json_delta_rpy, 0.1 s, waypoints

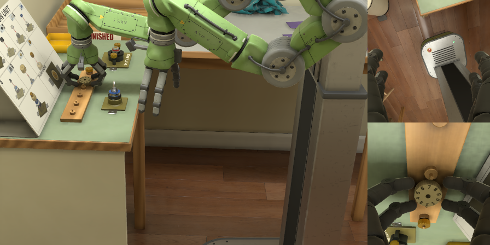R 582 -235 15, 2 -23 -97, 100 8 0, 36, tips 18 -26 131, 18 26 131, -18 26 131, -18 -26 131. L 344 118 147, 4 -8 -100, -34 -94 6, 126, tips 18 74 147, 18 -74 147, -18 -74 147, -18 74 147. Base. Camera 329 1454 795, -3 -88 -48, -100 2 2

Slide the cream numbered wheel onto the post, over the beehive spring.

{"right": {"position": {"x": -0.2, "y": 0.2, "z": 0.2}, "grip": 0.25, "thumb": {"thumb_x": 0.0, "thumb_y": 4.0, "thumb_z": 0.0}, "index": {"index_x": 0.0, "index_y": -3.0, "index_z": 0.0}, "middle": {"middle_x": 0.0, "middle_y": -3.0, "middle_z": 0.0}, "ring": {"ring_x": 0.0, "ring_y": 3.0, "ring_z": 0.0}}, "left": {"position": {"x": 0.3, "y": 0.3, "z": -0.2}}, "base": {"forward": 0.2, "left": -0.3, "turn_left": 0.0}}
